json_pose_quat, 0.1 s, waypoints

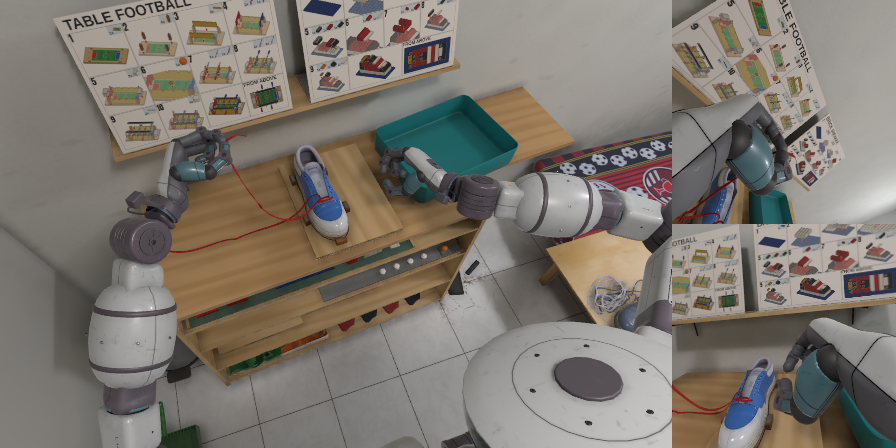R 773 -95 979, 40 64 -66, 91 -16 38, 3, tips 24 41 133, 27 75 135, 9 54 92. L 810 251 1207, 12 -99 7, -99 -12 1, 0, tips 24 -49 133, 28 -64 136, 9 -56 78. Base. Camera 176 271 1826, 51 -20 -84, -37 -93 0
{"right": {"position": [0.773, -0.095, 0.979], "rotation": [0.097, -0.650, -0.639, -0.399], "gripper": 0.003, "thumb": [0.024, 0.041, 0.133], "index": [0.027, 0.075, 0.135], "middle": [0.009, 0.054, 0.092]}, "left": {"position": [0.810, 0.251, 1.207], "rotation": [0.488, 0.512, -0.449, 0.546], "gripper": 0.000, "thumb": [0.024, -0.049, 0.133], "index": [0.028, -0.064, 0.136], "middle": [0.009, -0.056, 0.078]}, "base": [0.000, 0.000, 0.000]}

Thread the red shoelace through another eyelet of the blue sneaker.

{"right": {"index": [0.027, 0.076, 0.135], "middle": [0.009, 0.054, 0.093]}, "left": {"position": [0.812, 0.277, 1.175], "rotation": [0.464, 0.534, -0.472, 0.526], "thumb": [0.025, -0.059, 0.128], "index": [0.030, -0.055, 0.130]}}
